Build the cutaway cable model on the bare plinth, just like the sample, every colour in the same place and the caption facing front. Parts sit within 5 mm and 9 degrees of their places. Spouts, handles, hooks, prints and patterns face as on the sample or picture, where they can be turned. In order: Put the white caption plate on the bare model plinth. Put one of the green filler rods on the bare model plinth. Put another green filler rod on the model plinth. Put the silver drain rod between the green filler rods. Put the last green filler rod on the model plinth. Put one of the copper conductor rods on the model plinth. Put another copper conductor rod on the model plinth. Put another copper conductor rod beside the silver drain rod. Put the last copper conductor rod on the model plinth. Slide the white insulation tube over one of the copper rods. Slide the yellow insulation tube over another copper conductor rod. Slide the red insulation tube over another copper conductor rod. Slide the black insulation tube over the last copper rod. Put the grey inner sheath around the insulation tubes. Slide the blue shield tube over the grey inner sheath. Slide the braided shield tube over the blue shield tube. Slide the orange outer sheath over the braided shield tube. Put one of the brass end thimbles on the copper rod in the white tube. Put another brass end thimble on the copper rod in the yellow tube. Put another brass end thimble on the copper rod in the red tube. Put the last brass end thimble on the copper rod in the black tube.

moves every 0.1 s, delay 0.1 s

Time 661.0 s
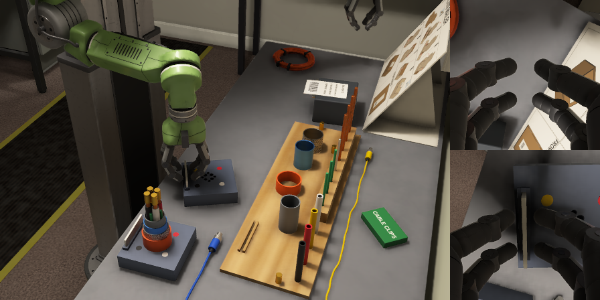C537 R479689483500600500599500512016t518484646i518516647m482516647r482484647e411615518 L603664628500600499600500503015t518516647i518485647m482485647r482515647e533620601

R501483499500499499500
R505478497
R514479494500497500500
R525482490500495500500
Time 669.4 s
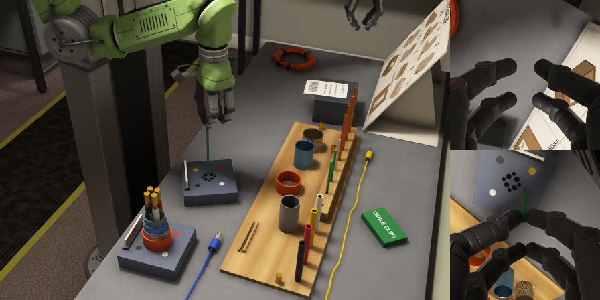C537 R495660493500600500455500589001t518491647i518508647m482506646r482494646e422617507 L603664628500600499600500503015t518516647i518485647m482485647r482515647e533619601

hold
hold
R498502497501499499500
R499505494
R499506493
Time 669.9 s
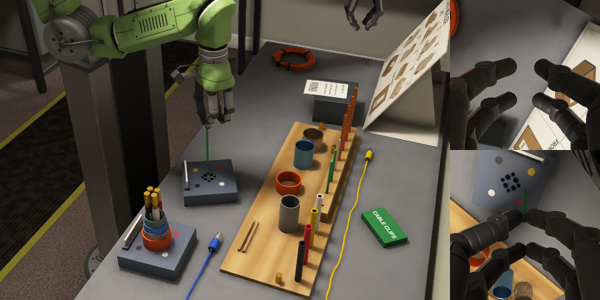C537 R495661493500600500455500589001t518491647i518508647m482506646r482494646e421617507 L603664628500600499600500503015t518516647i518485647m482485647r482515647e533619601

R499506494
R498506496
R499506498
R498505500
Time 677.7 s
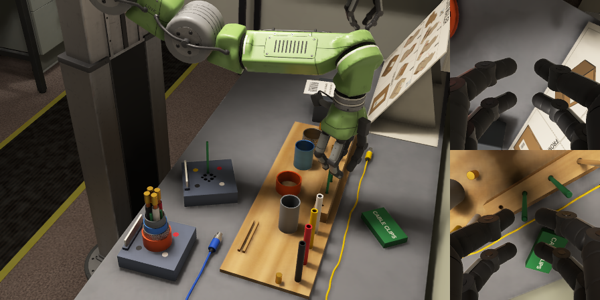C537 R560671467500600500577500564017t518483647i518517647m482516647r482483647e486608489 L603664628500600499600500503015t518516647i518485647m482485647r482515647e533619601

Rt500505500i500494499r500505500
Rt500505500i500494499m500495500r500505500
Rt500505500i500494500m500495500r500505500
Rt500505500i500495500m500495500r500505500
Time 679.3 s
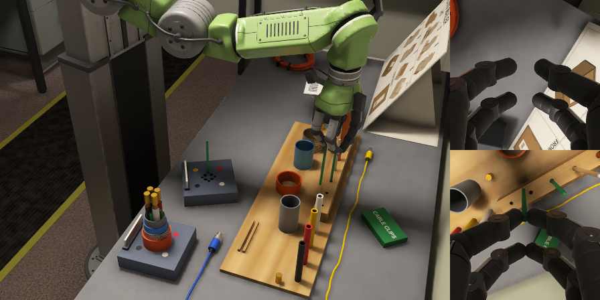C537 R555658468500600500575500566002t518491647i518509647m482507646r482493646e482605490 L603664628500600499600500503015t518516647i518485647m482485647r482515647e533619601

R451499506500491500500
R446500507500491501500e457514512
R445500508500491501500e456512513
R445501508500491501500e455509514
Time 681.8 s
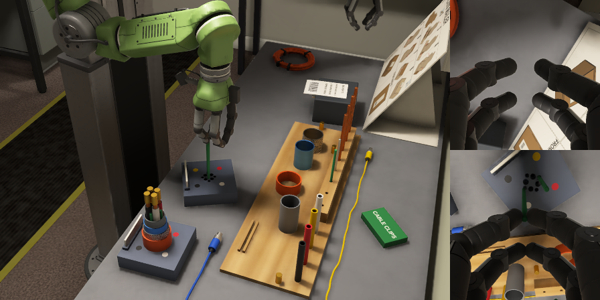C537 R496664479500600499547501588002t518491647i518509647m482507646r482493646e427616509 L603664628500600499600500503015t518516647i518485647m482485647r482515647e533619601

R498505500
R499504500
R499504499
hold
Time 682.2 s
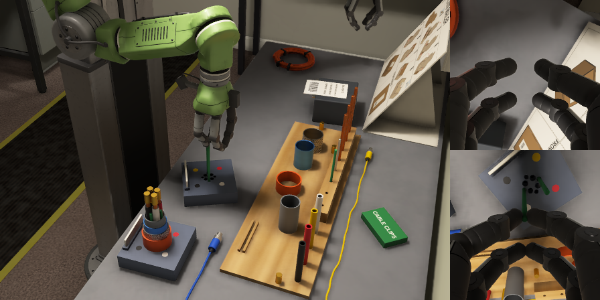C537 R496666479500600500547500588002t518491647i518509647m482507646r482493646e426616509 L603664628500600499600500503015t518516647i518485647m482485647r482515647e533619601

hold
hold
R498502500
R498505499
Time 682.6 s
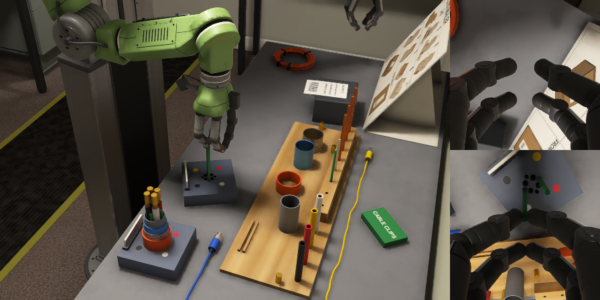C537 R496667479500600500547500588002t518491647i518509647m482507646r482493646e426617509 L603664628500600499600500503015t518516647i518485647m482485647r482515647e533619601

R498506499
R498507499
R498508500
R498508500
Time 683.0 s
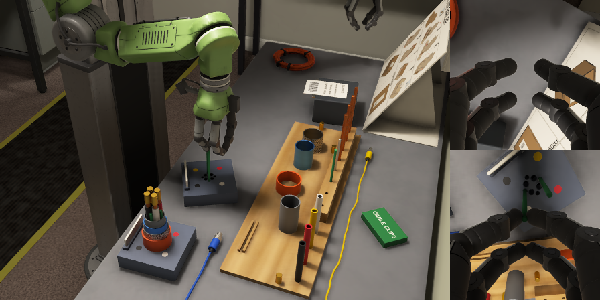C537 R496669479500600500547500588002t518491647i518509647m482507646r482493646e426617509 L603664628500600499600500503015t518516647i518485647m482485647r482515647e533619601

R498506499
R498505499
R499503500
hold
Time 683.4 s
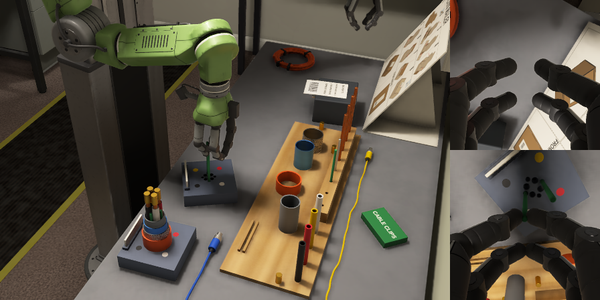C537 R496672479500600500547500588002t518491647i518509647m482507646r482493646e426618510 L603664628500600499600500503015t518516647i518485647m482485647r482515647e533619601

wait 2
Rt500502499i500497499m500498499r500502499
Rt500501500i500499500m500499500r500501500
Rt500499500i500501500m500501500r500499500
Rt500498500i500502500m500502500r500498500
Rt500497500i500503500m500503500r500497500
Rt500497500i500503500m500503500r500497500
Rt500494499i500506499m500507500r500492500
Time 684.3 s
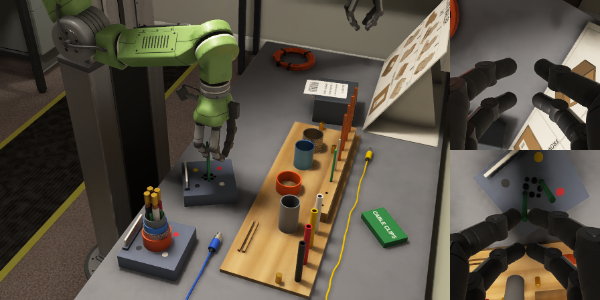C537 R496672479500600500547500588005t518489647i518511647m482508646r482492646e426618510 L603664628500600499600500503015t518516647i518485647m482485647r482515647e533619601

Rm500507500
hold
Rt500499500
hold
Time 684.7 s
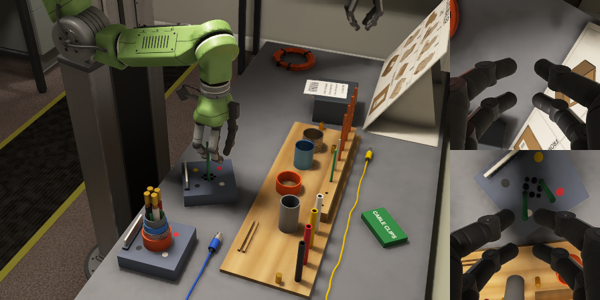C537 R496672479500600500547500588017t518483646i518516646m482515646r482485646e426618510 L603664628500600499600500503015t518516647i518485647m482485647r482515647e533619601

hold
R498497499
R498493499
R501486500
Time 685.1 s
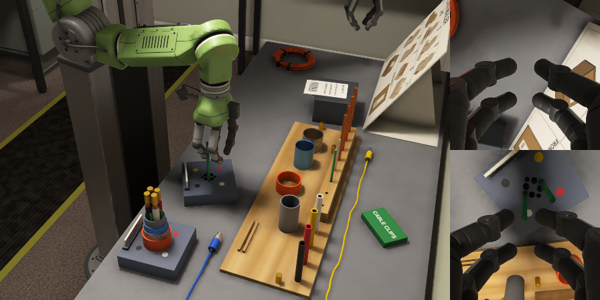C537 R496672479500600500547500588017t518483646i518517646m482516646r482484646e426618510 L603664628500600499600500503015t518516647i518485647m482485647r482515647e533619601

R504480501500501500500
R512480501500502500500
R523485502500504500500
R536489503500506500500e533500486
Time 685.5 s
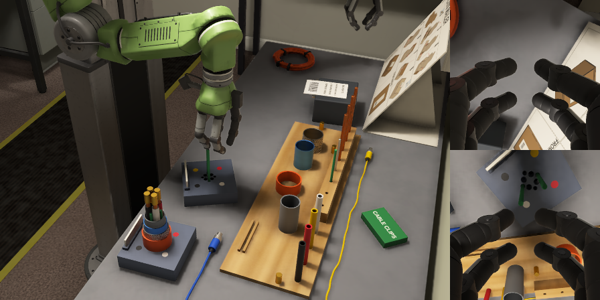C537 R498666479500600499548501588017t518483646i518517646m482516646r482484646e428616508 L603664628500600499600500503015t518516647i518485647m482485647r482515647e533619601

R546492504501507500500e542499484
R551493504501508500500e547497486
R553493505500508499500
R554493506500508499500
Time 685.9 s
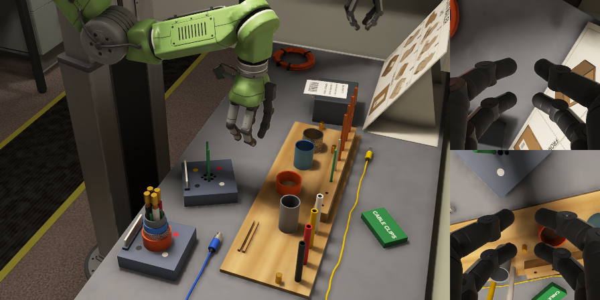C537 R514662481499600500555500583017t518483646i518517646m482516646r482484646e445615502 L603664628500600499600500503015t518516647i518485647m482485647r482515647e533619601

R553492506500508499500
R553492506500509499500
R554493505500509499500
R552493505500508499500
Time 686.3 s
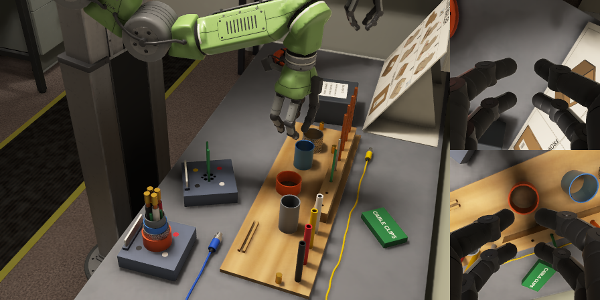C537 R540659484499600500566501575017t518483646i518517646m482516646r482484646e466611498 L603664628500600499600500503015t518516647i518485647m482485647r482515647e533619601

R549494504500507498500
R542497504500507498500
R533502503500506499500
R521510502
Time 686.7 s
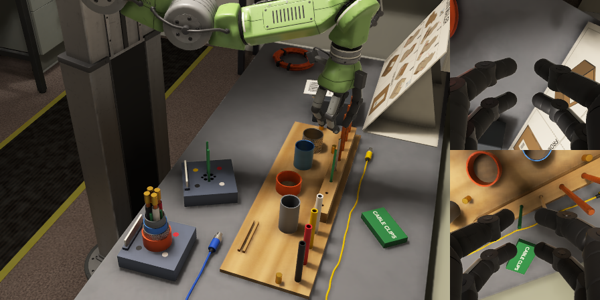C537 R561657486499600500574501567017t518483646i518517646m482516646r482484646e485603497 L603664628500600499600500503015t518516647i518485647m482485647r482515647e533619601

R510517500500501498500
R502518499500501498500
R499512499
R498505500
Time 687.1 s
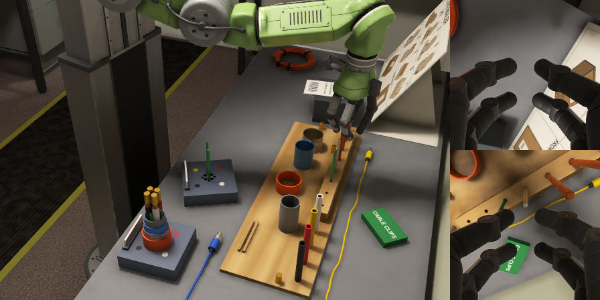C537 R568662486499600500577500564017t518483646i518517646m482516646r482484646e491602497 L603664628500600499600500503015t518516647i518485647m482485647r482515647e532619601

hold
R499500500
hold
hold
R498504499
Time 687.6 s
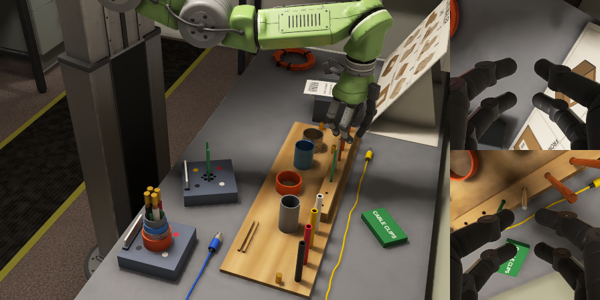C537 R568664486500600500577500564017t518483646i518517646m482516646r482484646e491603497 L603664628500600499600500503015t518516647i518485647m482485647r482515647e532619601

R498509500
R498513500
R499514500
R499512500
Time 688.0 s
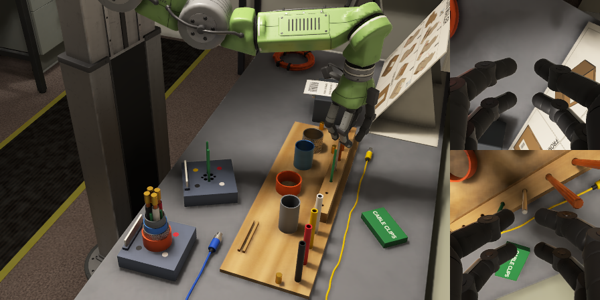C537 R568667486500600500577500564017t518483646i518517646m482516646r482484646e491604497 L603664628500600499600500503015t518516647i518485647m482485647r482515647e532619601

R499508500
R498504500
hold
hold
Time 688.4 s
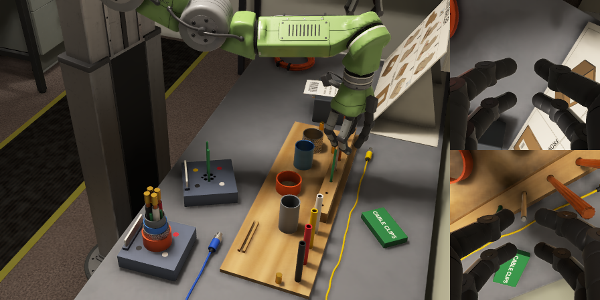C537 R568672486500600500577500564017t518483646i518517646m482516646r482484646e491605497 L603664628500600499600500503015t518516647i518485647m482485647r482515647e532619601

hold
Rt500505500i500496500m500496500r500504500
hold
Rt500505500i500496500
Rt500505500i500495500m500496500r500504500
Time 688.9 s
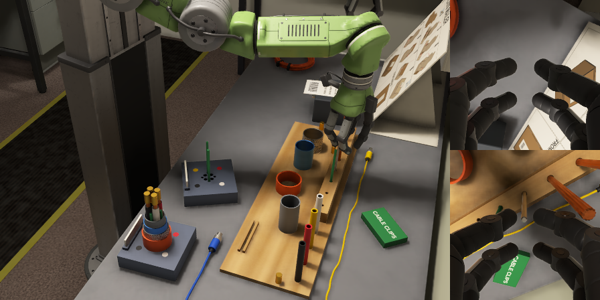C537 R568672486500600500577500564012t518487646i518515646m482514646r482486646e491605497 L603664628500600499600500503015t518516647i518485647m482485647r482515647e532619601

Rt500505500i500495500m500496500r500504500
Rt500505500i500495500r500504500
Rt500502500i500498500m500496500r500504500
Rt500499500i500500499m500496501r500504501
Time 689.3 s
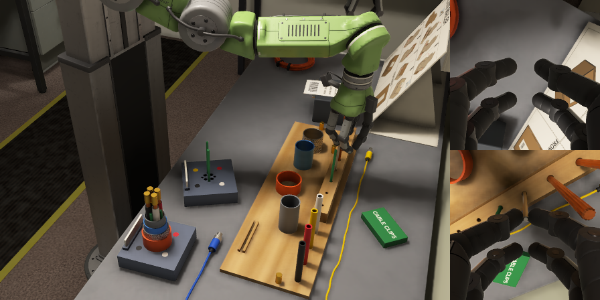C537 R568671486500600500577500564003t518491647i518511647m482511646r482490646e491605497 L603664628500600499600500503015t518516647i518485647m482485647r482515647e532619601

Ri500500499m500496500r500504500
Rt500502499i500498499m500499500r500501500
Rt500505498i500494498m500497498r500503498
hold
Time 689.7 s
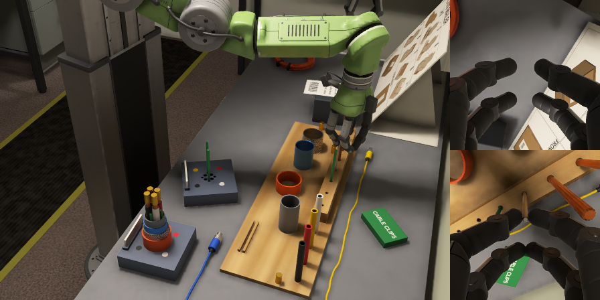C537 R568672486500600500577500564004t518491647i518511646m482507647r482493647e491605497 L603664628500600499600500503015t518516647i518485647m482485647r482515647e532619601

hold
R498497500
R498495500
R499495500
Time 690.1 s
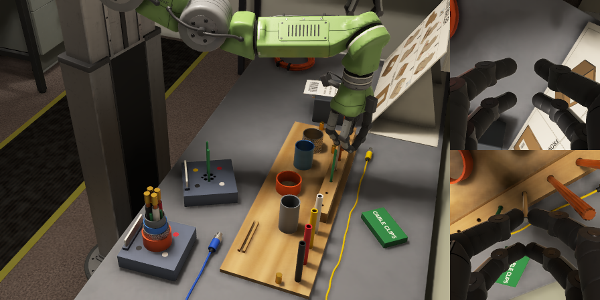C537 R568671486500600500577500564002t518492647i518510646m482507646r482494646e491605497 L603664628500600499600500503015t518516647i518485647m482485647r482515647e532619601

R499496499
hold
hold
R498499500
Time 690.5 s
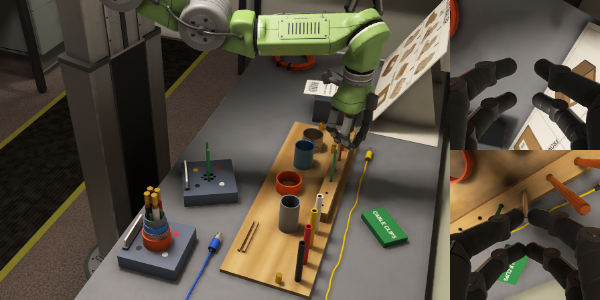C537 R568670486500600500577500564002t518492647i518510646m482507646r482494646e491605497 L603664628500600499600500503015t518516647i518485647m482485647r482515647e532619601

hold
R498495500t500505498i500492497m500495497r500505497
R499489500m500494497r500506497
R498481500t500506498
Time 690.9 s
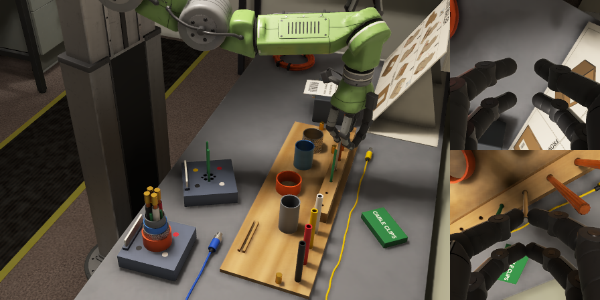C537 R568669486500600500577500564001t518492646i518510646m482507646r482494646e491604497 L603664628500600499600500503015t518516647i518485647m482485647r482515647e532619601

R497473500500499500500i500492497e501495500
R490470499500497500500e496498500
R480474499500493501500
R468480499500489501500
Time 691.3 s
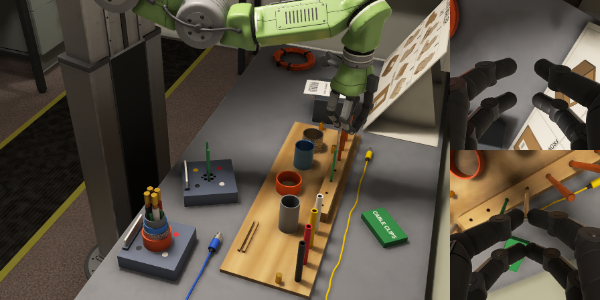C537 R565658486501600500575500567001t518493647i518510646m482506645r482494646e489603497 L603664628500600499600500503015t518516647i518485647m482485647r482515647e532619601

R458484498500485500500
R452485498500482500500
R449485498500481501500
R447485498500480502500
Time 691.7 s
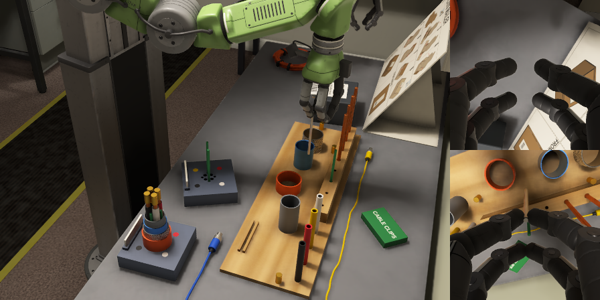C537 R548651486501600500558500582001t518493647i518510646m482506645r482494646e475607498 L603664628500600499600500503015t518516647i518485647m482485647r482515647e532619601

R447485498500480502500e456495505
R447485499500480501500e454487506
R447485499500480501500e453484508
R446486499500480501500
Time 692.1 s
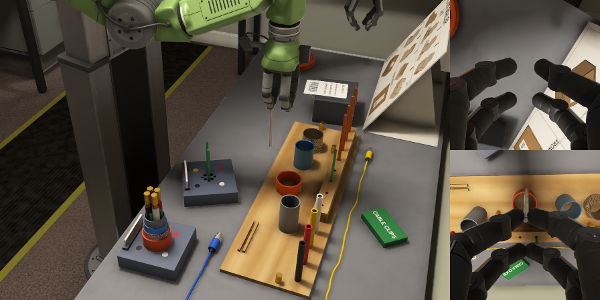C537 R527644485501600499532500595001t518493647i518510646m482506645r482494646e456605500 L603664628500600499600500503015t518516647i518485647m482485647r482515647e533619601

R446485499501480501500
R448486499500481502500
R452489499500483502500
R459496499500485502500
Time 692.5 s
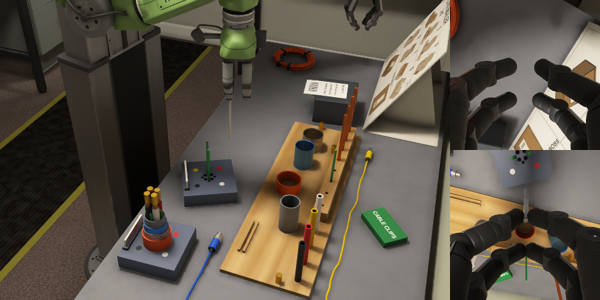C537 R505638485501600499505501600001t518493647i518510646m482506645r482494646e437602504 L603664628500600499600500503015t518516647i518485647m482485647r482515647e533619601

R466504499500488501500
R476516499500492501500
R485529499501495501500
R492535500
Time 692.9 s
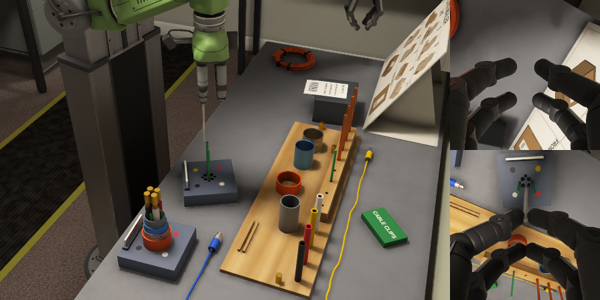C537 R494642485501600499490501599001t518493647i518510646m482506645r482494646e425603509 L603664628500600499600500503015t518516647i518485647m482485647r482515647e533619601

R496533499500499500500
R497528499
R497522500
R497516500
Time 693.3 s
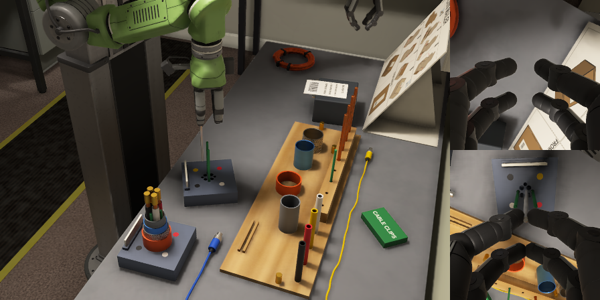C537 R492655485500600500488500599001t518493647i518510646m482506645r482494646e422611510 L603664628500600499600500503015t518516647i518485647m482485647r482515647e533619601

R498510500
R499505500
hold
R498501499
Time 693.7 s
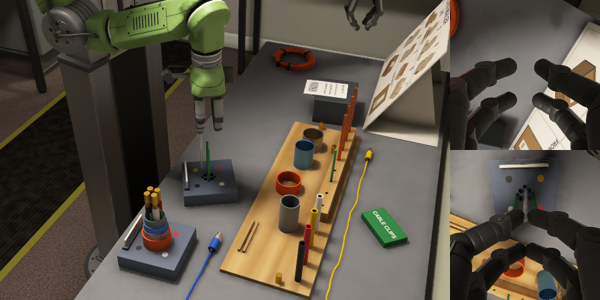C537 R492659485500600500488500599001t518493647i518510646m482506645r482494646e421613510 L603664628500600499600500503015t518516647i518485647m482485647r482515647e533619601

R498502499
R498503500
R499503500
R499502500
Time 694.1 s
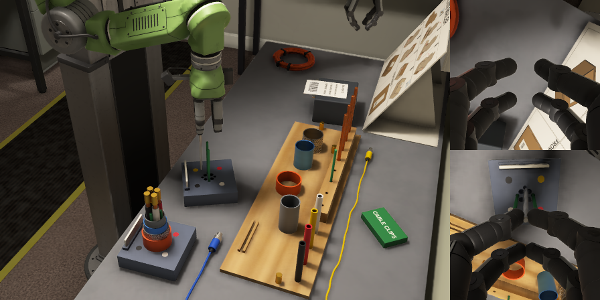C537 R492660485500600500488500599001t518493647i518510646m482506645r482494646e421614510 L603664628500600499600500503015t518516647i518485647m482485647r482515647e533619601

R498502500
R498502500
R499502499
hold
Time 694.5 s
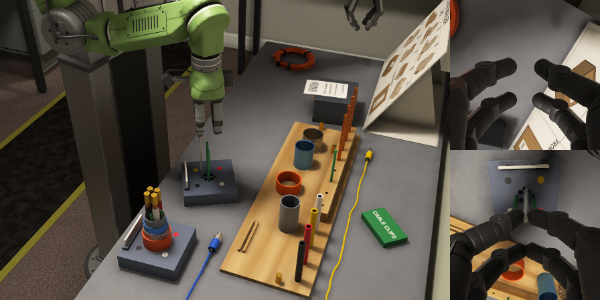C537 R492661485500600500488500599001t518493647i518510646m482506645r482494646e420614510 L603664628500600499600500503015t518516647i518485647m482485647r482515647e533619601

hold
hold
R499503499
R499507497500499500500
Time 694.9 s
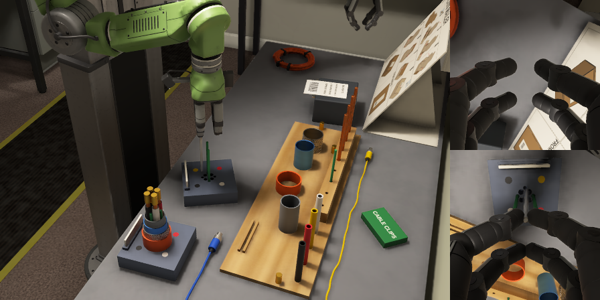C537 R492661485500600500488500599001t518493647i518510646m482506645r482494646e421614510 L603664628500600499600500503015t518516647i518485647m482485647r482515647e533619601

R499508497
R499507499
R499506500
R498505500
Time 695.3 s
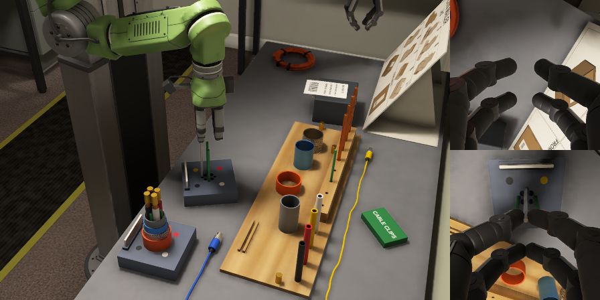C537 R492664484500600500488500599001t518493647i518510646m482506645r482494646e421615510 L603664628500600499600500503015t518516647i518485647m482485647r482515647e533619601

R498504499
R499504500
hold
hold
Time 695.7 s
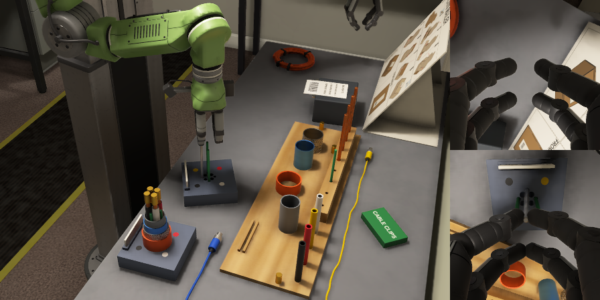C537 R492666484500600500488500599001t518493647i518510646m482506645r482494646e421616511 L603664628500600499600500503015t518516647i518485647m482485647r482515647e533619601

hold
R498502500
R498504500
R499506501
R500507501
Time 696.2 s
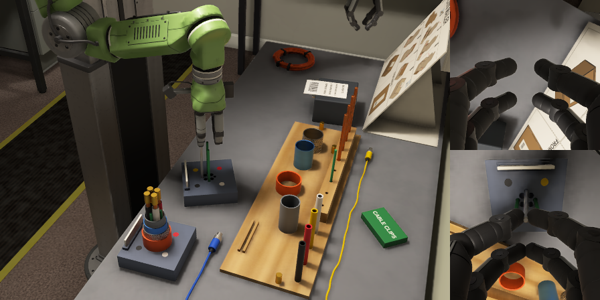C537 R492668484500600500487500599001t518493647i518510646m482506645r482494646e420616511 L603664628500600499600500503015t518516647i518485647m482485647r482515647e533619601

R499508500
R498508500
R498507499
R499505500
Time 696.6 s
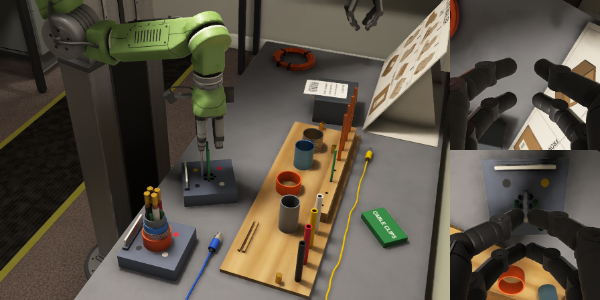C537 R493671485500600500488500599001t518493647i518510646m482506645r482494646e420617511 L603664628500600499600500503015t518516647i518485647m482485647r482515647e533619601

R499503500
hold
hold
hold
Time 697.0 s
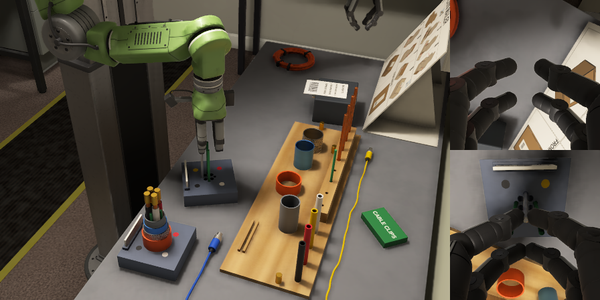C537 R493673485500600500487500599001t518493647i518510646m482506645r482494646e420618511 L603664628500600499600500503015t518516647i518485647m482485647r482515647e533619601

Rt500503499i500496499m500497499r500503499
Rt500501500i500499500m500499500r500501500
Rt500499500i500501500m500501500r500499500
Rt500498500i500502500m500502500r500498500
Rt500497500i500502500m500502500r500498500
Rt500497500i500503500m500503500r500497500
Rt500493499i500506499m500507500r500493500
Ri500504499r500493500
